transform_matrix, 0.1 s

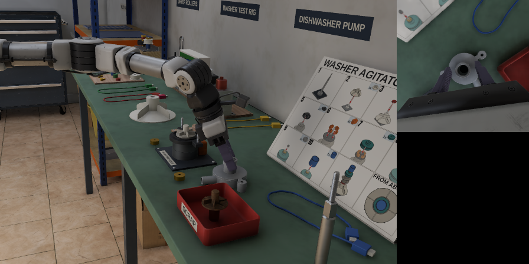R 949 -242 55, 43 -7 -90, -18 -98 0, 55. Camera 719 -1073 448, 16 92 -35, 99 -16 4
matrix: 0.886 -0.178 0.428 0.949 -0.163 -0.984 -0.074 -0.242 0.434 -0.004 -0.901 0.055; gripper: 0.055

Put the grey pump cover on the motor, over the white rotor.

matrix: 0.885 -0.179 0.429 0.949 -0.163 -0.984 -0.074 -0.242 0.435 -0.004 -0.900 0.045
